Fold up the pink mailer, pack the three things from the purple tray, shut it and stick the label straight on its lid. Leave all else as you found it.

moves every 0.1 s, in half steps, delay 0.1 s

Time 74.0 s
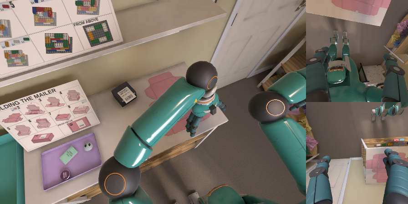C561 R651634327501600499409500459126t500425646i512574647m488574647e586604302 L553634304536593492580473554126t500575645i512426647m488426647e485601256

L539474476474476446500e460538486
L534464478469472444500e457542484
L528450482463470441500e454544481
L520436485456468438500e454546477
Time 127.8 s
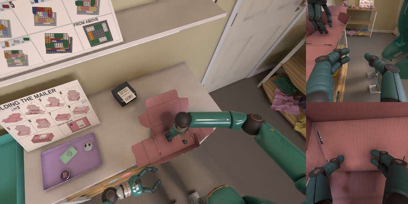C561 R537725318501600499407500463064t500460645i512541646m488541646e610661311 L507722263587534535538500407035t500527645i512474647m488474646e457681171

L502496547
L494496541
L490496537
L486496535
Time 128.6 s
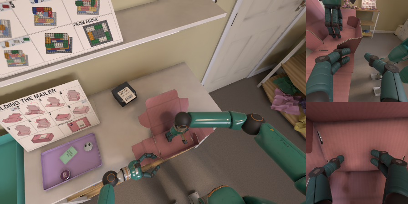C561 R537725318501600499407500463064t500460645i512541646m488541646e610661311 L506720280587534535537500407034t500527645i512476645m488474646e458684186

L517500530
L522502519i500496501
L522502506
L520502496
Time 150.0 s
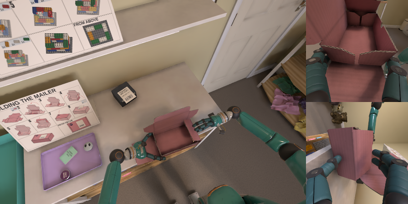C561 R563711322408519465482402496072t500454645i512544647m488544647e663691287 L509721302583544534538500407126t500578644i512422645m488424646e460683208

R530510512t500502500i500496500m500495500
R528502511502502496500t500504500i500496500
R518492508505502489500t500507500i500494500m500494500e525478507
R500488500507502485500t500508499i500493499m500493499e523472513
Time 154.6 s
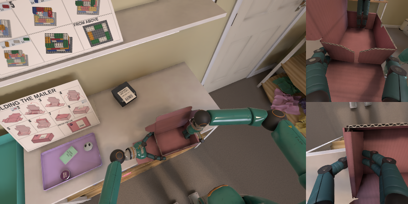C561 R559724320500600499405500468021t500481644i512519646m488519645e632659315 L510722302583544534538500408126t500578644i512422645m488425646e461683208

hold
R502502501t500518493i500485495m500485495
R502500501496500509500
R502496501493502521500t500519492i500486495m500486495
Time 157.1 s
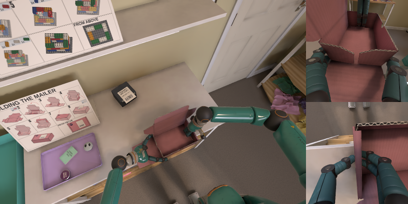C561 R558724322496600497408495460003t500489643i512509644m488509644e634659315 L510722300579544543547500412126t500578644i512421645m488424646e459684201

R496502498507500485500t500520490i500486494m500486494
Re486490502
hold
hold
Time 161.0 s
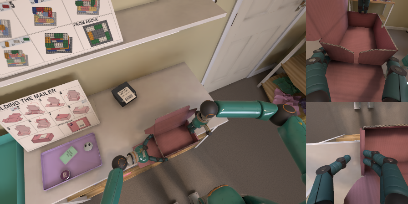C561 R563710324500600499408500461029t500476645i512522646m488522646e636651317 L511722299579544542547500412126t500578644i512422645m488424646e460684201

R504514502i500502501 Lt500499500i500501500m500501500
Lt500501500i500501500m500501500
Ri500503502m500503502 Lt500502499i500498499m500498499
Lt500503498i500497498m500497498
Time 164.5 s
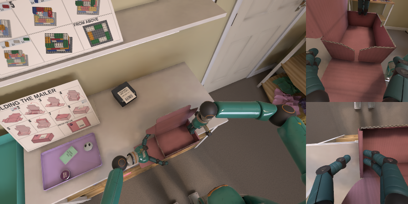C561 R563711324501600499408501461030t500476646i512523647m488523647e635651317 L511722299579544542547499412126t500593634i512408635m488408635e460684201

R422484484 L456488480
R412516482 L447484476502500501500t500492506i500509506m500508506
R431548488 L459482479505502503500t500488508i500512508m500512508
R459568494 L476480485508504502500t500488508i500512508m500512508
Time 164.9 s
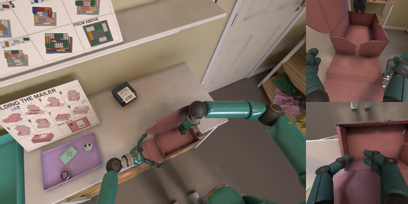C561 R548708321501600499408501461032t500475646i512524647m488524647e621650317 L504720296579544542547500412126t500591635i512409636m488409636e457682198

R482578501 L487482490508506502500t500489507i500510507m500512507
R494570504 L491482491510506502500t500491505i500510505m500511505
R497554501 L493482490510506502500t500491503i500511504m500511504e492490490
R500532500 L493484490510506502500t500492501i500511502m500509502
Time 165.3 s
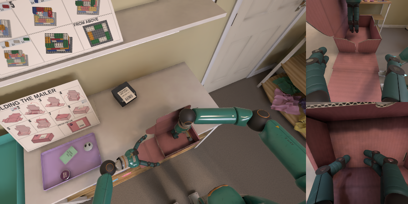C561 R543723321502600499408501461032t500475646i512524647m488524647e615658314 L500716293580543542544507410126t500577644i512423645m488424645e456681195

R502524501 L493484492510504502500i500513500m500513500
L490486493512504503500t500496500i500512500m500512500
L490488493515506507500t500493500i500511500m500511500
Rt500504499i500498500m500498500 L491490491517506510500t500490500i500512500m500512500
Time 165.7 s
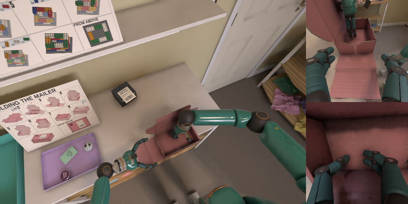C561 R542725321501600499408501461032t500474645i512523646m488523646e614659313 L498712290581541543539517410110t500568646i512440647m488441647e455679191

Rt500507498i500496499m500496499 L493492490523504513500t500491500i500512500m500512500
Rt500508498i500495499m500495499 L493494490525504513500t500492500i500512500m500511500
Rt500510498i500494499m500494499 L492492490525506513500t500492500i500511500m500511500
Rt500511498i500493499m500494499 L492494490525506513500t500491500i500505500m500505500
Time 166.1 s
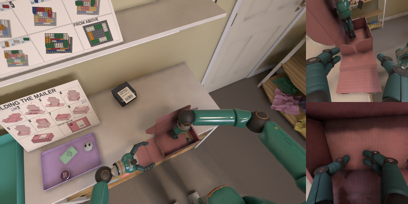C561 R542725321501600499408501461028t500475644i512521645m488521645e614659313 L496710288579541547533535413086t500557646i512454647m488454647e455680186

Rt500509498i500495499 L492494490525506513500t500491500i500504500m500505500
Rt500505499i500497500m500498500 L492494490525504512500t500490500
Rt500500501i500501501m500501501 L494494489525504513500t500501500i500501500m500501500
Rt500497502i500502502m500502502 L497496488525506513500t500495499i500507499m500507499
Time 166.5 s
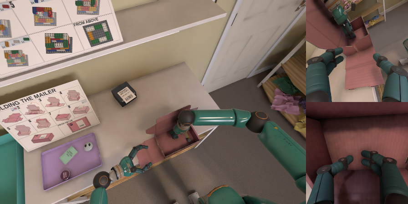C561 R542725321500600499408500461017t500483642i512518644m488518644e615659313 L495709285576539551526555420069t500546646i512459647m488459647e456681180

Rt500496502i500503502m500503502 L495496487526506516500t500499500i500501500m500501500e505502476
Rt500495502i500504502m500504502 L498502486527506517500t500496500e505502474
Rt500494503 L500504485528506520500t500497500i500501500m500500501e509506471
Rm500505502 L504506482528508521500t500497500i500499500m500498500
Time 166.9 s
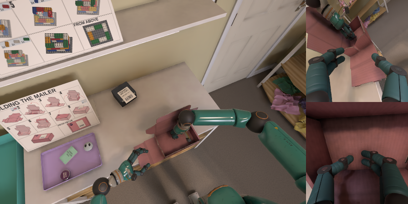C561 R542725321500600499408500461017t500483642i512518644m488518644e615659313 L494709282574537556514572433066t500544646i512461646m488461647e458682174

Rt500493503i500505502 L504506482528508521500
L505506485528506521500
L503506484528506521500t500499500
L504506482528508521500
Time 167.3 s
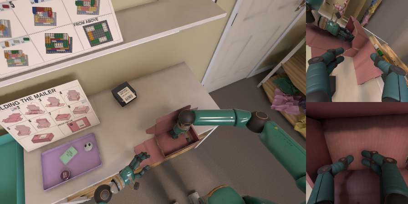C561 R542725321500600499408500461017t500484643i512518644m488518644e615659313 L495710278571537559500585447064t500542646i512461646m488460647e460684169

Rt500492503m500505502 L504506482528506521500
L506508483528506521500
L508510484526508521500
L509528484519506515500
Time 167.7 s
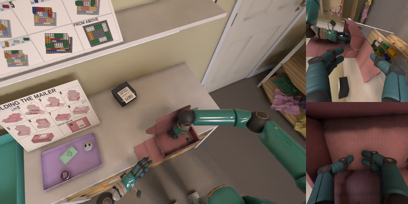C561 R542725321500600499408500461018t500484643i512518644m488518644e615659313 L496711274569536563482593467064t500541646i512461646m488460647e465687163

Ri500505502 L514562484510502507500
L511564490
L506534496
hold
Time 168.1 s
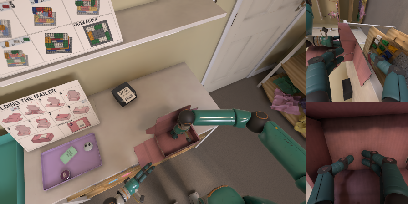C561 R542725321500600499408500461018t500484643i512518644m488518644e615659313 L499722270568534565475594477064t500541646i512461646m488460647e472693159

hold
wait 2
L498500504
L497498505
hold
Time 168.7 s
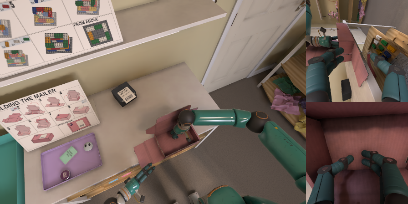C561 R542725321500600499408500461018t500484643i512518644m488518644e615659313 L499722270568534565475594477064t500541646i512461646m488460647e472693160

hold
hold
L489502519e489498519
L478502538
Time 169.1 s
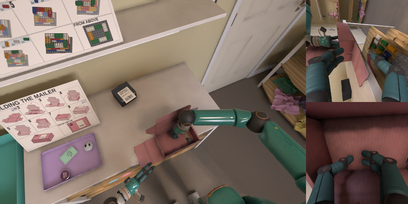C561 R542725321500600499408500461018t500484643i512518644m488518644e615659313 L498722271568534565475594477064t500541646i512461646m488460647e472693160

L475502546
L478498543
L485474528
L492448516
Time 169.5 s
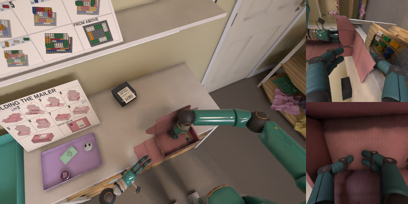C561 R542725321500600499408500461018t500484643i512518644m488518644e615659313 L493721280568534565475594477064t500541646i512461646m488460647e469693169

L496442518500506500500
L497452525500516500500
L498464528500526500500
L500472524500532500500
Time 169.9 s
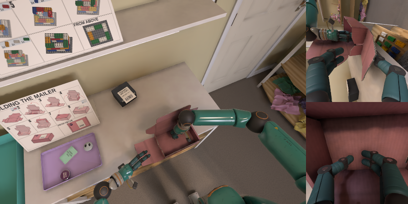C561 R542725321500600499408500461018t500484643i512518644m488518644e615659313 L492710284573534559473594479065t500542646i512461646m488460647e464690174

L499476522500534500500t500498500
L503472523500534500500
L518454533500522500500
L537438543500510500500e487476551
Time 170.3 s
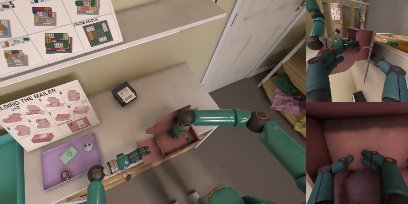C561 R542725321500600499408500461018t500483643i512518644m488518644e615659313 L493703288585534540469594486065t500542646i512461646m488460647e460686190

L559440545t500497499
L574450540
L576468535
L572486535t500498500
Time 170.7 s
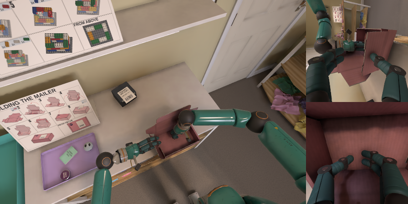C561 R542725321500600499408500461018t500483643i512518644m488518644e615659313 L507691297586534538468594487063t500541645i512461646m488460647e459683201

L563506531
L556520528
L547536522
L535542516t500498500i500502500m500503500
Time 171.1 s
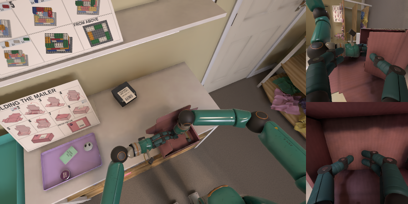C561 R542725321500600499408500461018t500483643i512518644m488518644e615659313 L520693303586534538468594487062t500539645i512461646m488460647e463685207

L492514498501500498500t500497500i500503500
L452484480503500495500t500492499i500508499m500507499
L430490470t500485497i500514498m500513498
L425510466499500497500t500483497i500515498m500515498e480490462
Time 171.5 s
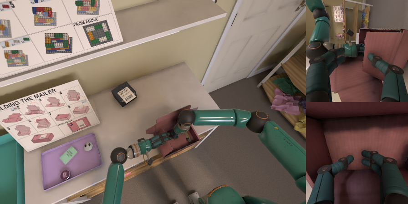C561 R542725321500600499408500461018t500483643i512518644m488518644e615659313 L516694301587532538470595488050t500532644i512466646m488465646e464687206

L425520468t500483496i500516497m500516497e482490463
L424526469t500510504i500496502m500497502e486492467
L425528468t500515504
L428532469t500514503m500491502
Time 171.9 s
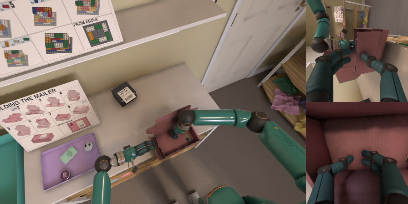C561 R542725321500600499408500461018t500483643i512518644m488518644e615659313 L499698293587531538471595487030t500523644i512476645m488475646e460685198

L446552478
L470568488500500500500t500501500
L488548497
L496518500
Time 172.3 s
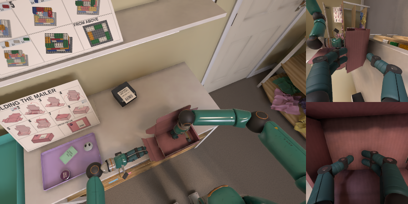C561 R542725321500600499408500461018t500483643i512518644m488518644e615659313 L489710288587530538472595488047t500532645i512468647m488468647e461687195

Lm500501500
hold
L503506503m500501500
L506516507497502507500t500496499i500504499m500503499
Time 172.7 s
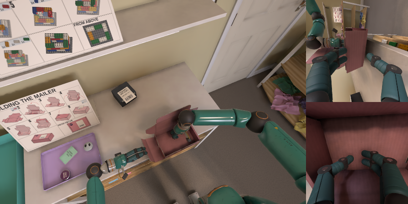C561 R542725321500600499408500461018t500483643i512518644m488518644e615659313 L489710288587531538472595488047t500532645i512468647m488468647e461687195

L513524510494502513500t500494499i500505499m500504499
L542514524495500511500t500496499i500504499
L574498536497500505500t500501500i500501500m500501500e509506519
L584486538497500505500t500504501i500499501m500499501
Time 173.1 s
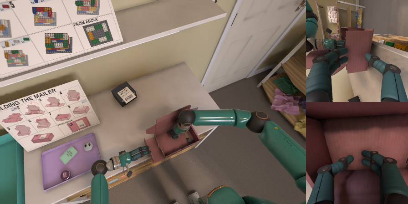C561 R542725321500600499408500461018t500483643i512518644m488518644e615659313 L496713291585537536465593485040t500528644i512470646m488470646e461687197

L575480534496500509500
L564486529491500520500t500507502i500499500
Rt500503500i500502501m500502501 L551496523482500534500t500509503
Ri500501501m500501501 L541506517477502545500t500512504
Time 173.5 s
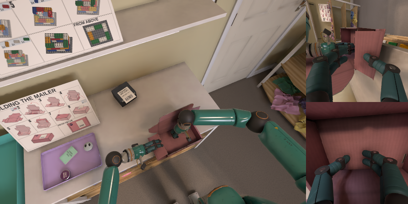C561 R543725322502600500408502461028t500474645i512520645m488520645e614659313 L510709298577554533450584479037t500524643i512469647m488469647e460683205

Rt500504500 L535516514477502551500t500513504i500501500m500501500
L530526512476500553500t500515504
L528534511475500550500t500508504i500504500m500504500
Rt500504500i500502501m500502501 L523540508479500541500t500504503i500502500m500502500
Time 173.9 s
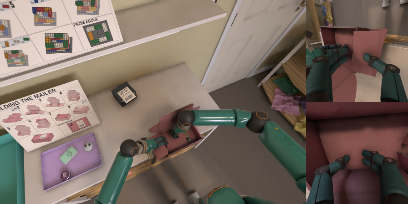C561 R542725322502600501408502461028t500474645i512519645m488519645e614659313 L512709299548585521421552466035t500523642i512471646m488470647e457670219

Ri500503501m500503501 L519544507483502532500t500498502i500506499m500506499
Rt500503500 L517546506487502525500t500491499i500512497m500513497
L517544506489500519500t500484496i500519494m500520494
L517544506492500514500t500484497i500519494m500519494
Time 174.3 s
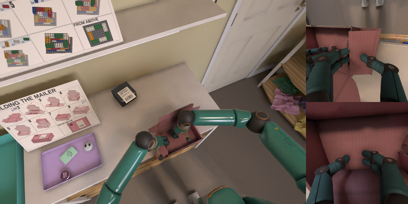C561 R542725322502600501408502461028t500474645i512519645m488519645e614659313 L512712299527595513412530462023t500516639i512475646m488476646e459666227

L514548504491502511500t500484496
R499504506500500500500 L499504506500500500500
L501498507503500493500t500482495i500516495m500516495
Lt500489497i500511497m500510497
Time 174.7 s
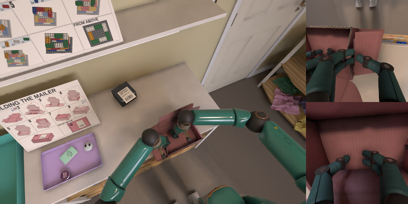C561 R542725322502600501408503461027t500476645i512520645m488520645e614659314 L512712301521597510411524462000t500502636i512491641m488492641e461665232

Lt500496501i500506500m500505500
Lt500500503i500503501m500503501
Rt500498500i500503501m500503501 Lt500502504i500501502m500501502
Ri500504501m500504501 Lt500504504i500499502m500499502
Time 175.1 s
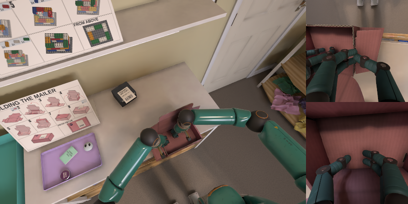C561 R542725323502600501408502461027t500477645i512521646m488521646e614659314 L512711300522597511411524462000t500501638i512493642m488493643e461665231

R499506497498500499500 Lt500506504i500497502m500497502
Ri500504501m500504501 Lt500506504
R501506498i500504501 Lt500504503i500499501m500499501
Rm500504501 L496488498t500507503i500495502m500495502
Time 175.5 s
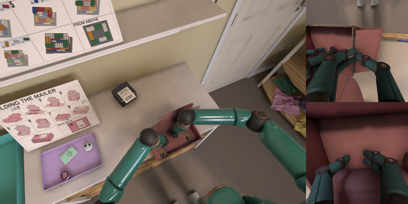C561 R542725323502600501408502461031t500475645i512523646m488523646e614659313 L512711300522597511411524462000t500506642i512491644m488490645e461665231

Ri500504501 L493462497t500520503i500483502m500484502
Ri500504501 L492458488504492495500t500529503i500473502m500474502
Ri500504502m500504501 L497472477512482488500t500529501i500475501m500474501
R499500497 L499486469518476484500t500520500m500483500
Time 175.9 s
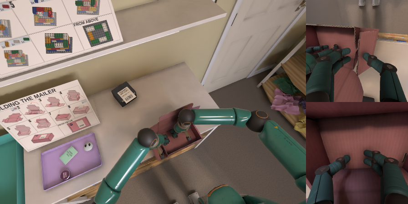C561 R543725323502600501408502461032t500475645i512524646m488524646e614659313 L511704299524596515413528459039t500528646i512472647m488472647e458662229

R499494497 L501492465522472481500t500509499
R508496502498500499500m500500501 L501498463523468480500
R523504506497500501500i500498499m500498499 L502498461523468478500
R522518504497500501500 L505502465523470478500
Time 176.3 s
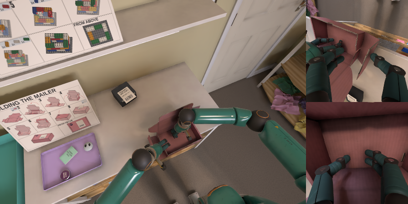C561 R544724323502600500408502461035t500475645i512527648m488527647e615658314 L511702291531588537429547447063t500541646i512461647m488460647e452667213

R511530501497500501500i500497499m500498499 L506506468523470480500
R504530500 L508512473520472481500
R504530500t500500501 L510518478520472481500
L510520483522472481500
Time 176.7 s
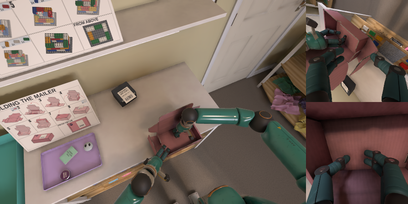C561 R545725323500600499408500461033t500474645i512525646m488524646e618659314 L513703284532573560453568443064t500541645i512461647m488460647e453676189

Rm500500501 L510518483522472481500
L510516483522472481500
L510516483522470481500
Ri500498501 L508516486521472483500
